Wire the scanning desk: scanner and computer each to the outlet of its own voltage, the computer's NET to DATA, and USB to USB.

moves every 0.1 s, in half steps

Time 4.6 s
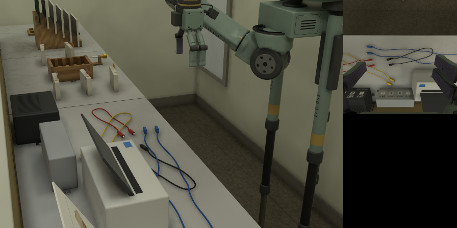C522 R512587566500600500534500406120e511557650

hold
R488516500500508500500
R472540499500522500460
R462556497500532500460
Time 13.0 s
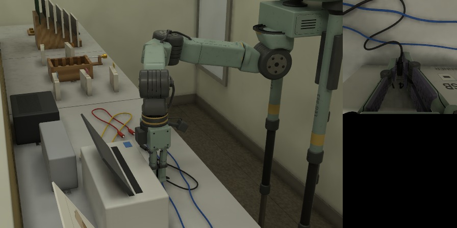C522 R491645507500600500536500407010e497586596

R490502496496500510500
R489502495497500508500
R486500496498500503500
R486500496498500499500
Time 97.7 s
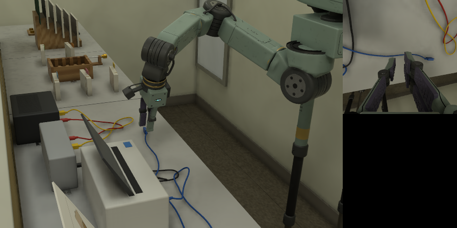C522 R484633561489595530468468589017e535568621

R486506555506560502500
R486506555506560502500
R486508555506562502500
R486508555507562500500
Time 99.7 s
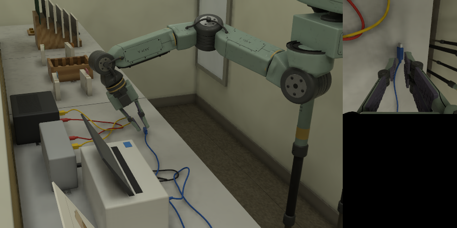C522 R476651597546588512585453523017e531580622

R502522501
R500516500
R500512500
R506506502
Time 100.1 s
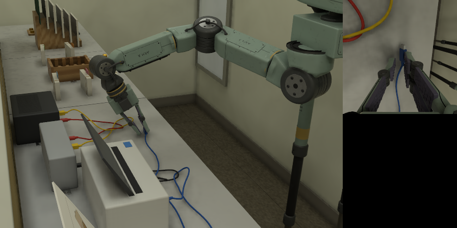C522 R477654597546588512585453523017e531582623

R511504502
R512504503498500503500
R512506503
R511506502500500504500
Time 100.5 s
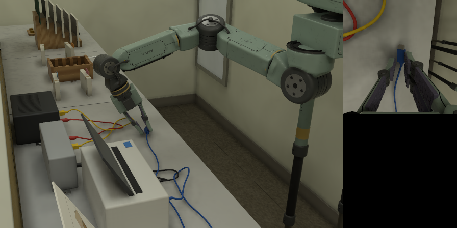C522 R479654598544589512586454523017e533581625

R508506503498500506500
R508506503494500513500
R510506504493500522500
R511506505493500526500
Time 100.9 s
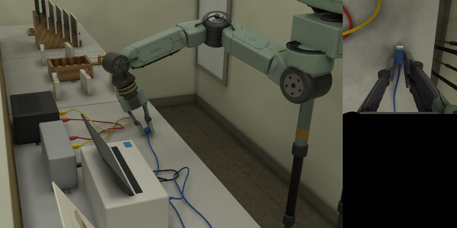C522 R481655598533594510590465525017e538579630

R512504503492500528500
R511502502493500522500
R508502503496500514500
hold
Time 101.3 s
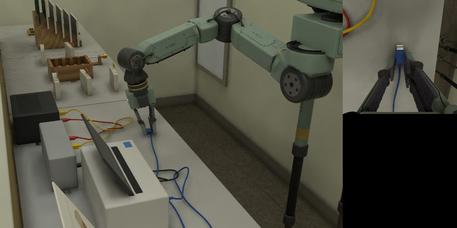C522 R483655599520598506594479526017e548577637

hold
hold
R500500500498500499483
hold
R500500500500500500500
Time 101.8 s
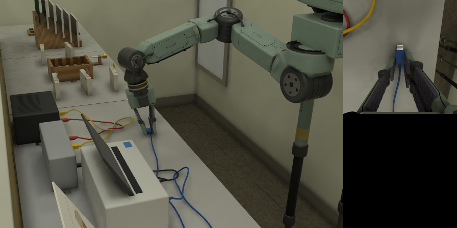C522 R483655599520598505594479526017e549577637

hold
hold
hold
hold
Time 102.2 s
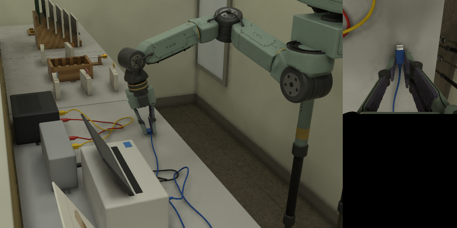C522 R483655599520598505594479526015e549577637

hold
R500494500500500504500
R500480500498500511500
R500460500495500516500
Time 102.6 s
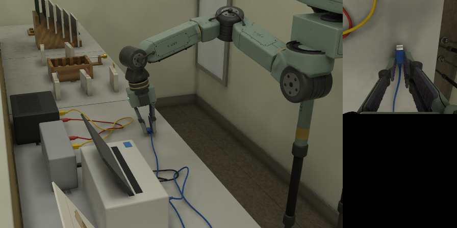C522 R483654599517598505595483526015e551576638

R498442499493500519500
R498448499495500516500e535486515
R500474500e517502511
hold
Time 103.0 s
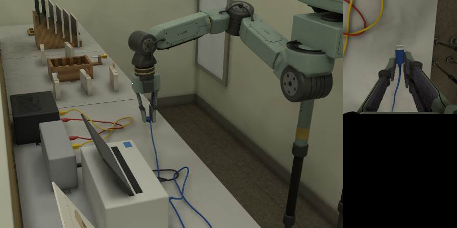C522 R483644599506600502596494526015e558573641

R500502500500500500500
hold
hold
hold
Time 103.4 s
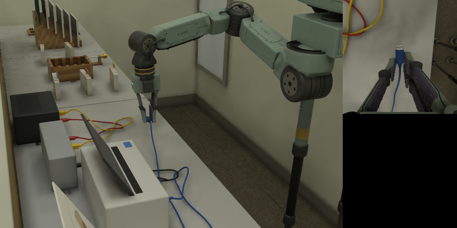C522 R483644598506600502596494526015e558573641

R489482507502486501500
R478466512506470502500
R468464517508464503500
R464474520507466504500
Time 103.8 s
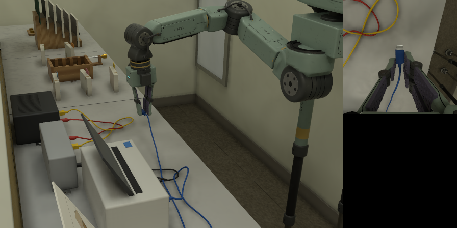C522 R478638601504600506589494545015e556571639

R476486516503478502500
R491496506
hold
hold
hold
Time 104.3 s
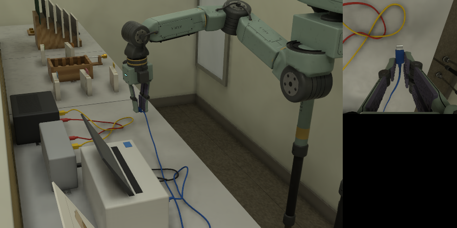C522 R475637603503600508586494551015e554571639

hold
B504496500
B510488500
B517479500
B523472499
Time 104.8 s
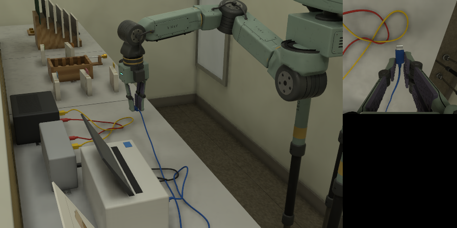C522 R470637606502600508586494551015e549571642

B528468499
B531464500
B532462500
B531463499
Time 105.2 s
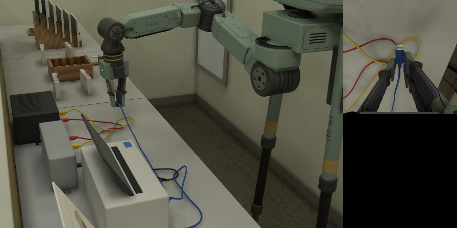C522 R453637616503600508586494551015e532571652

B530465499
B526470500
B521476500
B514483500
